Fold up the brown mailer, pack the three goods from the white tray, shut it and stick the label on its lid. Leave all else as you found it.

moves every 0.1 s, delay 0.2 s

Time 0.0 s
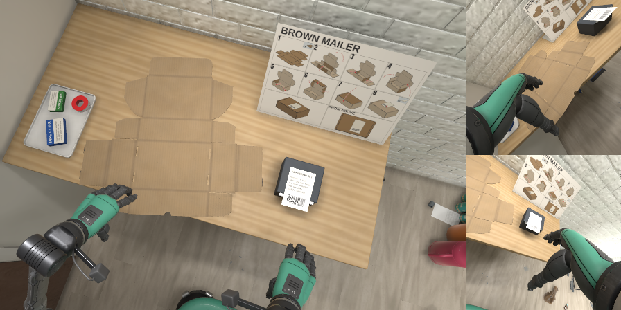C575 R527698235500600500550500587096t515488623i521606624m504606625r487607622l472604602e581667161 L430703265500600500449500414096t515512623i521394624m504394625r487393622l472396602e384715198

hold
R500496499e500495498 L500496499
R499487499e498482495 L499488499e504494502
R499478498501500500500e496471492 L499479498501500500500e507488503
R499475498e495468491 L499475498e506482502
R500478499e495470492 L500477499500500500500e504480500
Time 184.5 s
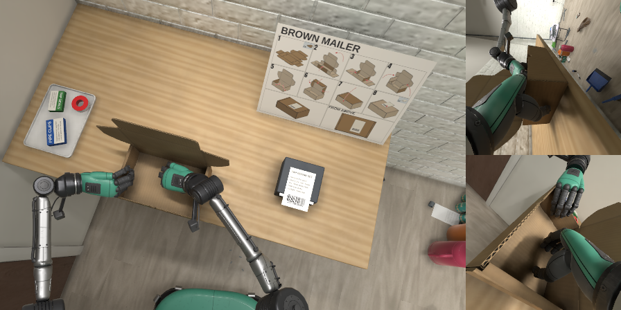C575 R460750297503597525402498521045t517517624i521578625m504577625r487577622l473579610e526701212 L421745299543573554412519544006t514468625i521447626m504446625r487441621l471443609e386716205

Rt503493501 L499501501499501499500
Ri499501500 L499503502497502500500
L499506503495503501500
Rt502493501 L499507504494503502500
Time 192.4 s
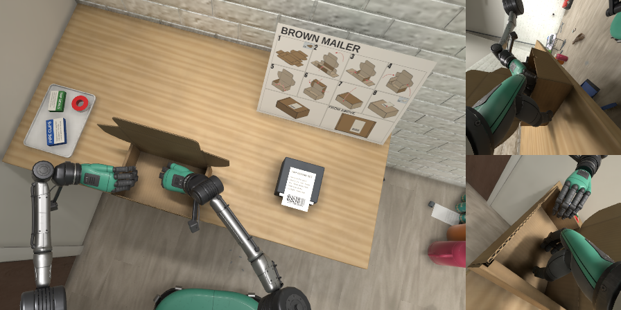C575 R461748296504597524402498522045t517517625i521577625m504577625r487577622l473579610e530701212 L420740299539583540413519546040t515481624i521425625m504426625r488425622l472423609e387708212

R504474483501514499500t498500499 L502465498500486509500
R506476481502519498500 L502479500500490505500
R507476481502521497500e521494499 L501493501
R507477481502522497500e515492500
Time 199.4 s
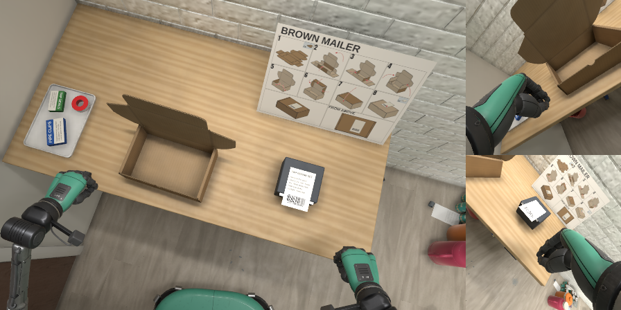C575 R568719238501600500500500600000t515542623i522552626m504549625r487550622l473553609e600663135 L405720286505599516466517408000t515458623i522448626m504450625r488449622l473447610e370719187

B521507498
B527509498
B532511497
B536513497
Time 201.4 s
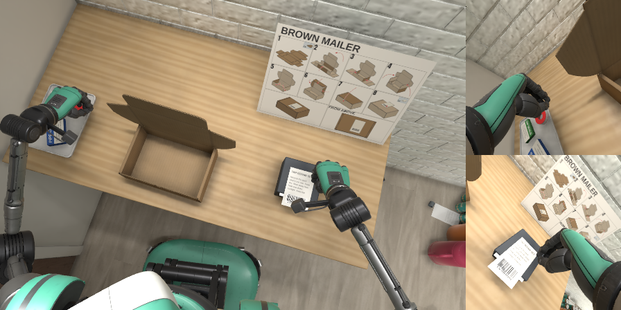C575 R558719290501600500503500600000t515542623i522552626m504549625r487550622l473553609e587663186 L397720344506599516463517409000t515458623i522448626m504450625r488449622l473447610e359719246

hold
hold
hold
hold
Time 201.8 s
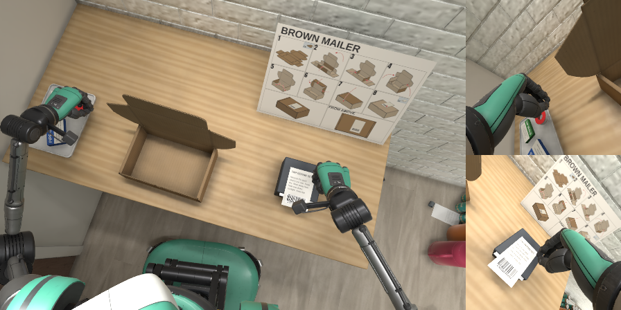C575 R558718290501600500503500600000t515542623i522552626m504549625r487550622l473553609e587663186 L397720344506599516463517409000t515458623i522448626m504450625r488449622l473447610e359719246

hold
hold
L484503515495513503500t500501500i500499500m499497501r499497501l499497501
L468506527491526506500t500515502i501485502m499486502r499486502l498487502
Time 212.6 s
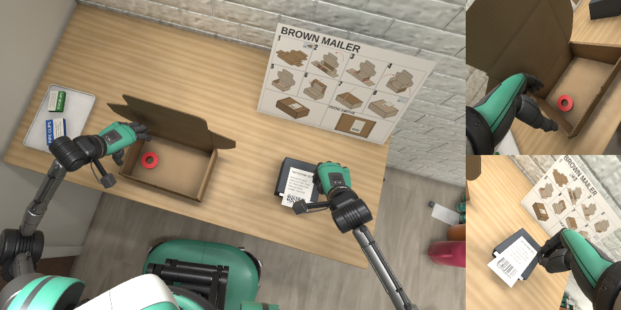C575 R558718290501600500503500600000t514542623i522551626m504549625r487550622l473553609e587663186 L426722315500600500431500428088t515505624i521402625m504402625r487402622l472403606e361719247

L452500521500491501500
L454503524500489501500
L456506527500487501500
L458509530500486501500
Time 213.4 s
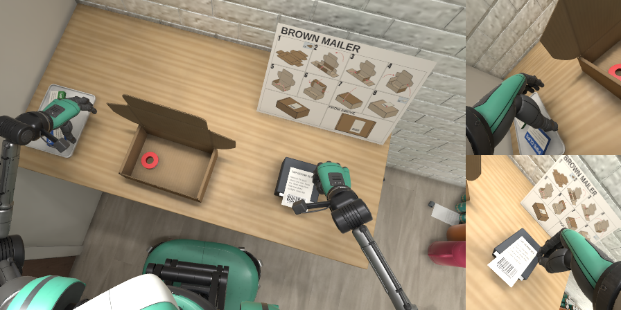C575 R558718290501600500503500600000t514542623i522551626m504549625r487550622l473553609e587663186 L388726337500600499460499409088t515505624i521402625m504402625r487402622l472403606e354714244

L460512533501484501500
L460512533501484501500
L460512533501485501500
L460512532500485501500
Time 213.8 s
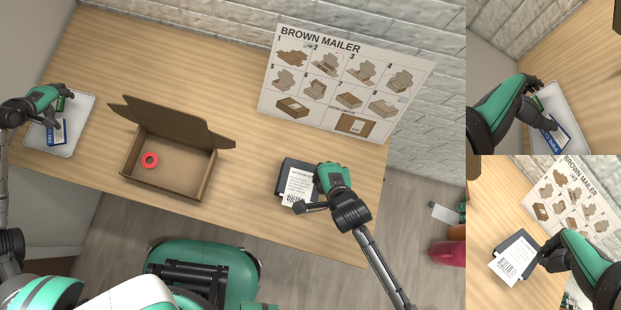C575 R558718290501600500503500600000t514542623i522551626m504549625r487550622l473553609e587663186 L370731350500600499481499402088t515505624i521402625m504402625r487402622l472403606e356712250

L464511530500485501500
L478507520501490501500
hold
hold
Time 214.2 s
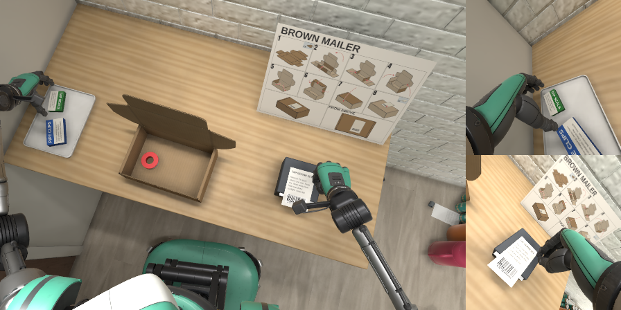C575 R558718290501600500503500600000t514542623i522551626m504549625r487550622l473553609e587663186 L356735362501600499500499400088t515505624i521402625m504402625r487402622l472403606e360708257

hold
hold
hold
L502510506500501500500
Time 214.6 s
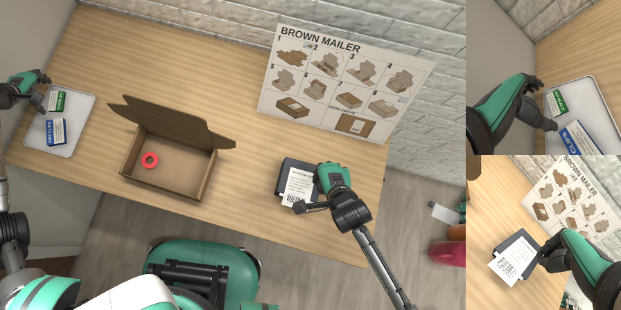C575 R558718289501600500503500600000t514542623i522551626m504549625r487550622l473553609e587663186 L356734362500600500500500400088t515505624i521402625m504402625r487402622l472403606e360708257

L503520509500502500500
L503524508
L502522505
L501522502
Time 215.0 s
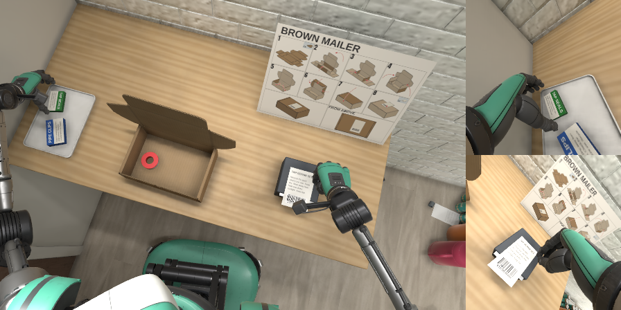C575 R558718290501600500503500600000t514542623i522551626m504549625r487550622l473553609e587663186 L356741365500600500499500400088t515505624i521402625m504402625r487402622l472403606e362709259

L501520501
L501512501
L501504501
hold
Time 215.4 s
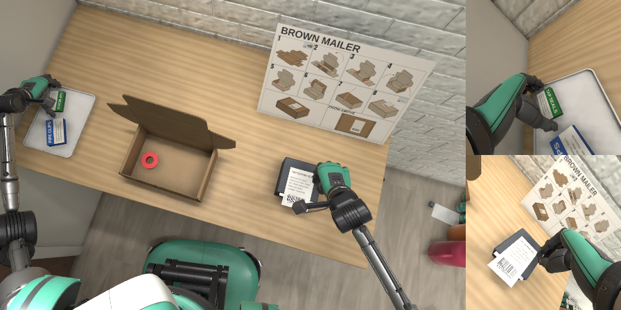C575 R558718290501600500503500600000t514542623i522551626m504549625r487550622l473553609e587663186 L356748365500600500499500400088t515505624i521402625m504402625r487402622l472403606e363711258

hold
Lt500497500i500504500m500502500r500502500l500503501
Lt500495500i500506500m500505500r500504500l500505502
Lr500504500l500505502
Lt499496500i500507501m500505500r500504500l500506501
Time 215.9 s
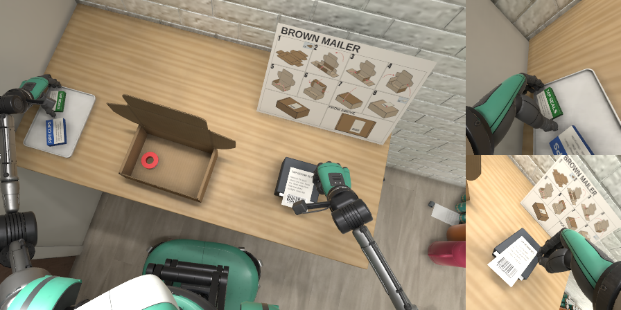C575 R558718289501600500503500600000t514542623i522551626m504549625r487550622l473553609e587663186 L356748365500600501499501400085t515503625i521403625m504403625r487403622l473406607e363711258

Lt499495500i500508501m500505500r500504500l500504500
Lm500505500r500504500l500502500
Lt500496500m500505500r500504500l499499499
Lt500496500i500507500m500505500r500504500l499497498
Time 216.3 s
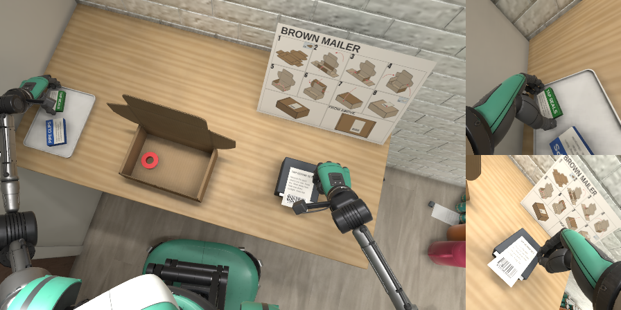C575 R558718289501600500503500600000t514542623i522551626m504549625r487550622l473553609e587663186 L356747366500600501499501400074t515497624i521405625m504410625r488408622l474416611e363711258

Lt500501500m500500499r500504500l499497498
Lt500501500i500507501r500504500l499492498
Li500506500r500505500
Lm500500501r500505500
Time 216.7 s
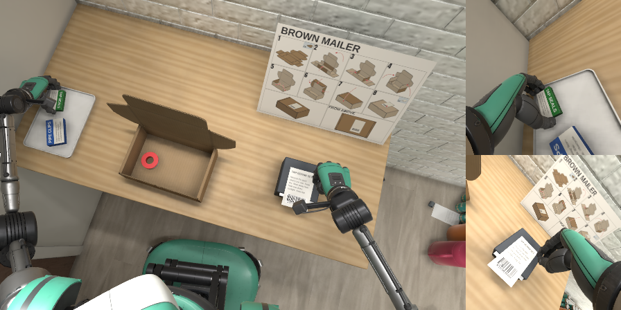C575 R558719290501600500503500600000t514542623i522551626m504549625r487550622l473553609e587663186 L356748365500600500499501400069t515496624i521412625m504412625r488413622l474417611e363711258

Lt500497500i500501500m500501501r500502500
Lt501489500i500501500m500502500
Lt501484500i500504500m500504499
Lt501485500i500507500
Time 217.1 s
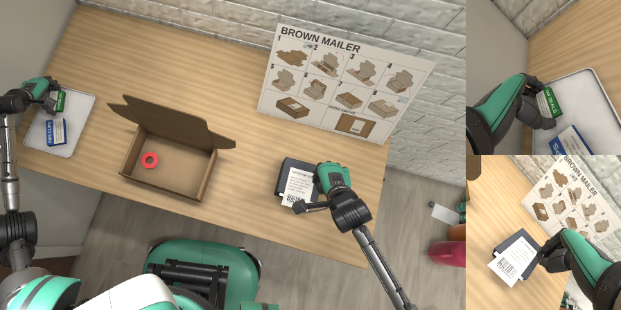C575 R558718290501600500503500600000t514542623i522551626m504549625r487550622l473553609e587663186 L356748365500600500499500400068t515497624i521414625m504412625r488418622l472410609e363711258

L501499501t500486500i500511500m500506500r500501500
L501496501m500507500r500502500
L501491500
L502480500500501500500m500505499
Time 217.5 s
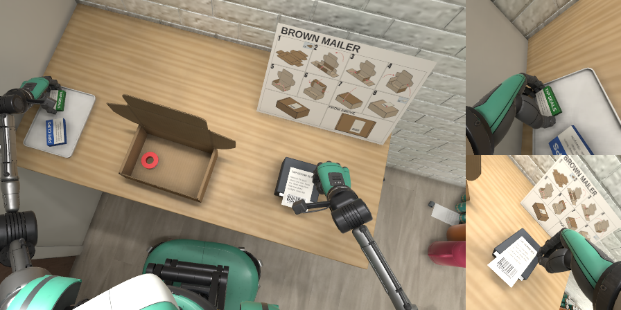C575 R558718290501600500503500600000t514542623i522551626m504549625r487550622l473553609e587663186 L356748365500600500499500400065t515493625i521414625m504413625r488418622l472410609e363711258

L504471499
L513470492500501500500
L523475483500502500500
L533482475499504500500
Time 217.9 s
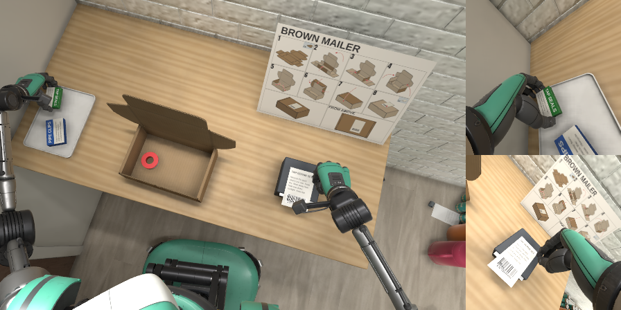C575 R558718290501600500503500600000t514542623i522551626m504549625r487550622l473553609e587663186 L357739364500600500498500400065t515494625i521414625m504414625r488419622l472410609e361709258

L539485469499505500500
L544488466499505500500
L544488466499505500500
L544488466499506500500
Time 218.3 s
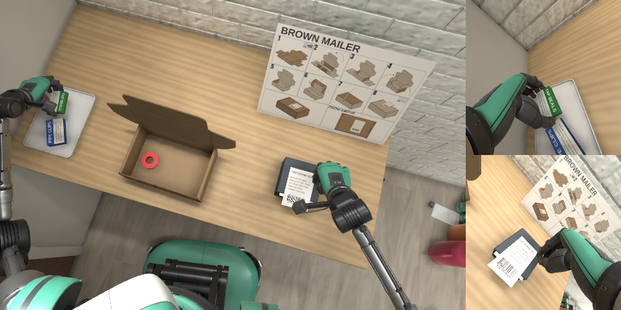C575 R558718290501600500503500600000t514542623i522551626m504549625r487550622l473553609e587663186 L371731353500600501492500400065t515494625i521414625m504414625r488420622l472410609e357714249

L544488466499506499500
L544489466499505499500
L544489467499505499500
L545489468499505500500
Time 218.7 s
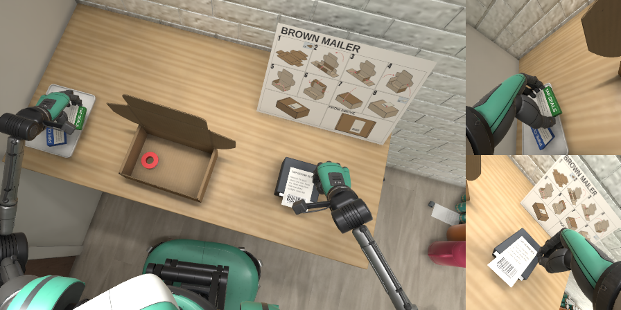C575 R558718290501600500503500600000t514542623i522551626m504549625r487550622l473553609e587663186 L388726338500600501485501401065t515494625i521414625m504414625r488420622l472410609e356717244

L546491469498505500500
L549495474498504500500
L552499479499504499500
L554501483
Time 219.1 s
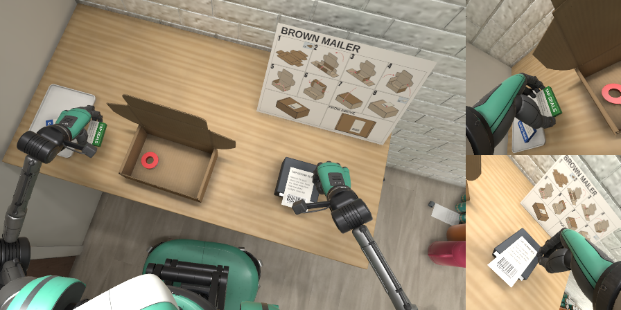C575 R558718290501600500503500600000t514542623i522551626m504549625r487550622l473553609e587663186 L406722324499600500478500402065t515494625i521414625m504414625r488420622l472410609e358719244

L555502484499503500500t501485499i499509500
L556502485499503500500
L555502485499503500500
L552504486500503499500
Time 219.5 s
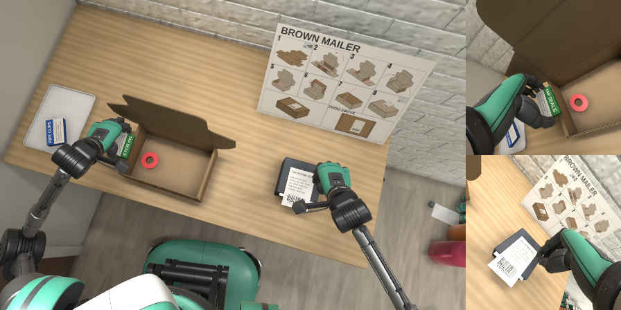C575 R558718290501600500503500600000t514542623i522551626m504549625r487550622l473553609e587663186 L428722316500600500474500403065t515494625i521414625m504413625r488420622l472410609e368722252

L547507487
L532517491500502500500
L518524495
L507519498
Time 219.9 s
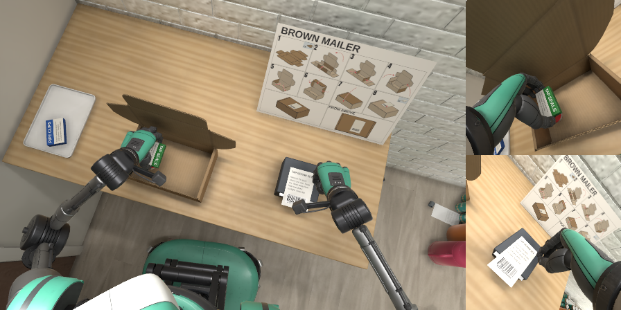C575 R558718290501600500503500600000t514542623i522551626m504549625r487550622l473553609e587663186 L449724309500600500471500404065t515493624i521414626m504413625r488420622l472410609e379725256

hold
hold
hold
L501510501
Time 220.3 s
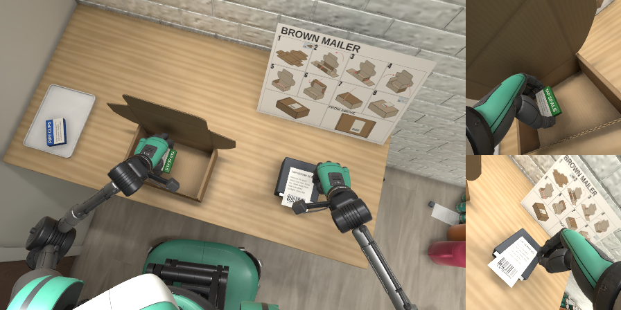C575 R558718290501600500503500600000t514542623i522551626m504549625r487550622l473553609e587663186 L451730308500600500470500405065t515493624i521414626m504413625r488420622l472410609e379727254

L501520501
L501526500
L501527500
L501527500
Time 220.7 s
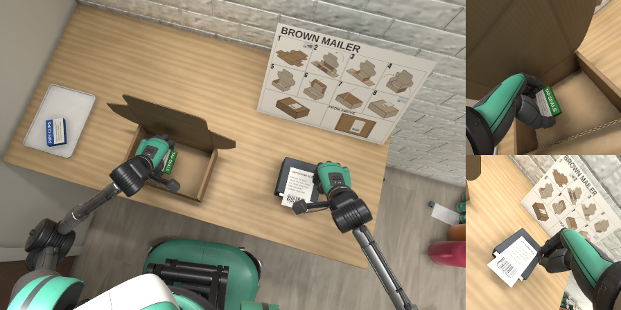C575 R558718290501600500503500600000t514542623i522551626m504549625r487550622l473553609e587663186 L451735308500600500470500405065t515493624i521414626m504413625r488420622l472410609e377728251

L501525500
L501521501
L501516501
L501509500
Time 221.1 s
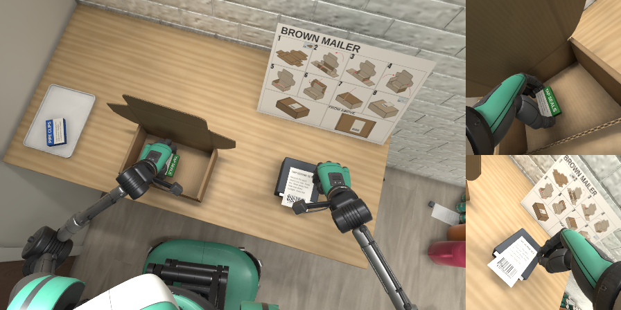C575 R558718290501600500503500600000t514542623i522551626m504549625r487550622l473553609e587663186 L451745308500600500470500404065t515493624i521414626m504413625r488420622l472410609e375731246

hold
hold
Lt500489500i500507500m501504500
Lt500496500i500502500m500501500
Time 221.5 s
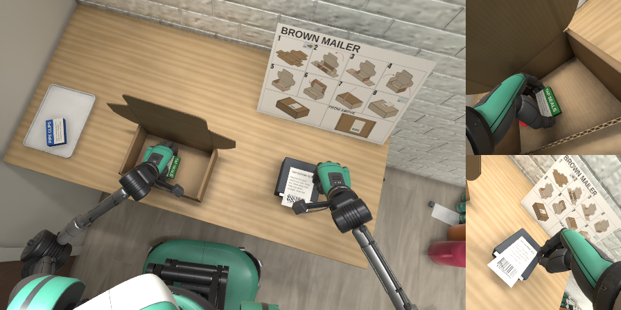C575 R558718290501600500503500600000t514542623i522551626m504549625r487550622l473553609e587663186 L451748308500600500470500404065t515493624i521414626m504413625r488420622l472410609e375731245

Lt500501500i500499500m500499500r500499500
Lt500501500i500499500m500499500r500498500l500499499
Lt500502500i500498500m500498500r500497500l500498499
Lt500502500i500498500m500498500r500497500l500496499
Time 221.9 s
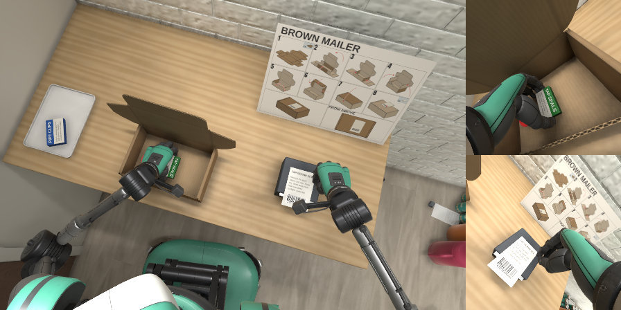C575 R558718290501600500503500600000t514542623i522551626m504549625r487550622l473553609e587663186 L451748308500600500470500404068t515495624i521412626m504412625r488419622l473410609e375731245

Lt500505500i500495500m500495500r500493500l499493497
L501501501t500510500i500489500m500490500r500483500l499490496
Lt500514499i500486499m500485500r500479500l499489495
Li500490499l500492496
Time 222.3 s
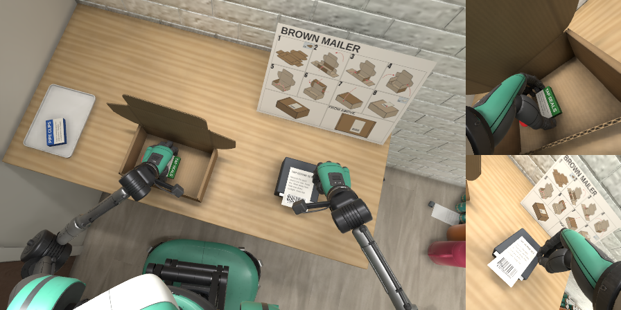C575 R558718290501600500503500600000t514542623i522551626m504549625r487550622l473553609e587663186 L451748308500600500470500404081t515502625i521405626m504406625r488409622l472404606e375731245

hold
Li500499500
hold
hold
hold
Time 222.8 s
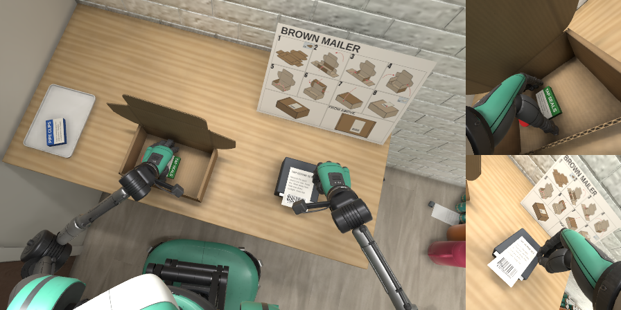C575 R558718290501600500503500600000t514542623i522551626m504549625r487550622l473553609e587663186 L451748308500600500470500404096t515512623i521395625m504395625r488394622l472396602e375731245

hold
L501500501
L501497501
L501492501
L502483501
L502475501
L501467501
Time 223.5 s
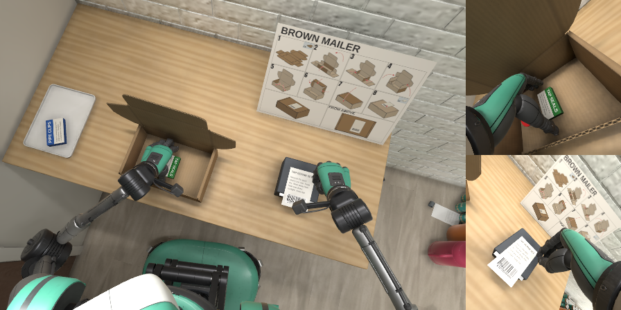C575 R558718290501600500503500600000t514542623i522551626m504549625r487550622l473553609e587663186 L451745308500600500470500404096t515512623i521395625m504395625r488394622l472396602e375730247

L500462500
L498459500
L492462502499499500500
L476474507499497500500
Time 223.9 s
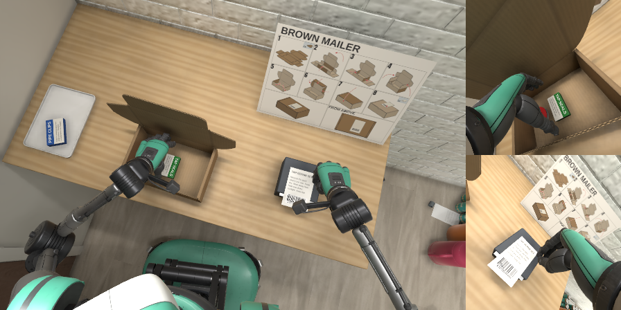C575 R558718290501600500503500600000t514542623i522551626m504549625r487550622l473553609e587663186 L450729308500600500470500404096t515512623i521395625m504395625r488394622l472396602e379727253

L462487513500496500500
L451495516500495501500
L447497518500495501500
L447499518500495500500
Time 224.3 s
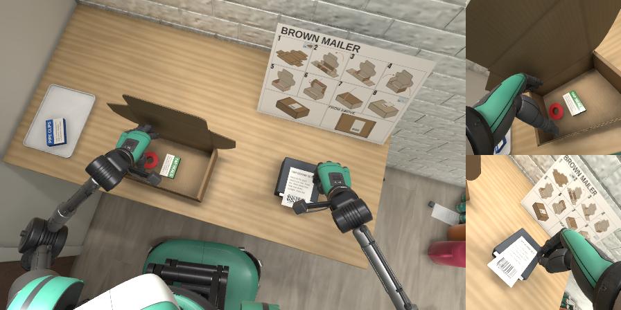C575 R558718290501600500503500600000t514542623i522551626m504549625r487550622l473553609e587663186 L436722312500600500476500403096t515512623i521395625m504395625r488394622l472396602e372724252

L447500518500495500500
L447500518500494501500
L447502518500493501500
L448507518500492501500
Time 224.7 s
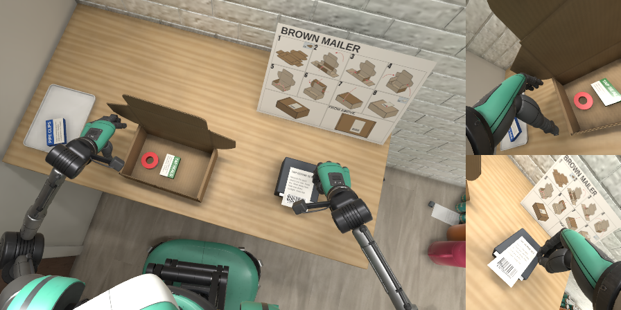C575 R558718290501600500503500600000t514542623i522551626m504549625r487550622l473553609e587663186 L413721320500600500483500401096t515512623i521395625m504395625r488394622l472396602e360720245

L448511517500491501500
L449514516500489501500
L449515516500488500500
L449516516501488501500
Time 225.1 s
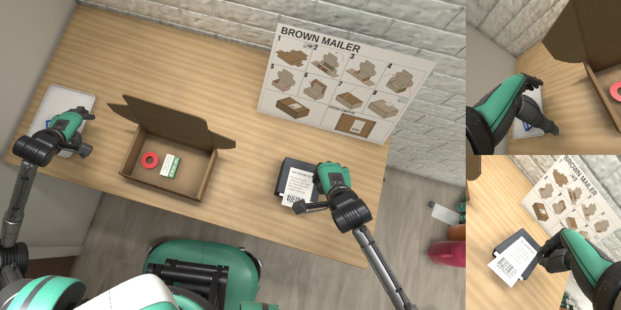C575 R558718290501600500503500600000t514542623i522551626m504549625r487550622l473553609e587663186 L391725327500600499496499400096t515512623i521395625m504395625r488394622l472396602e354718238

L449516516501488501500
L449516516500488501500
L452515515500489501500
L470510509500493501500
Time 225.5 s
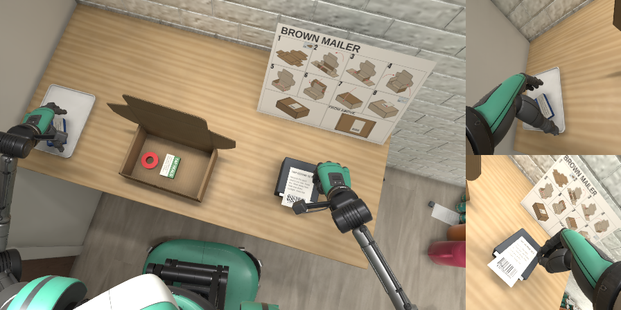C575 R558718290501600500503500600000t514542623i522551626m504549625r487550622l473553609e587663186 L369732333501600500514500401096t515512623i521395625m504395625r488394622l472396602e352717235

L490504504
L501500501
hold
hold
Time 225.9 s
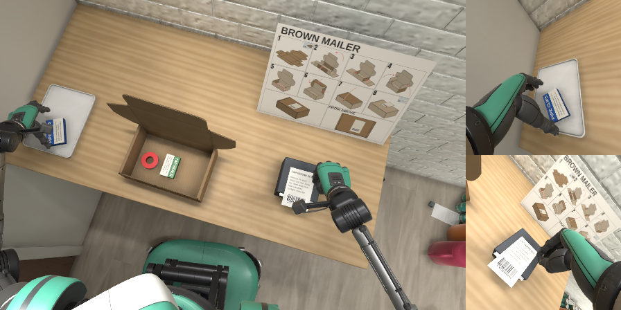C575 R558718290501600500503500600000t514542623i522551626m504549625r487550622l473553609e587663186 L361735336500600500520500402096t515512623i521395625m504395625r488394622l472396602e351717234

hold
L501510504500501500500
L501520506500502500500
L501524506
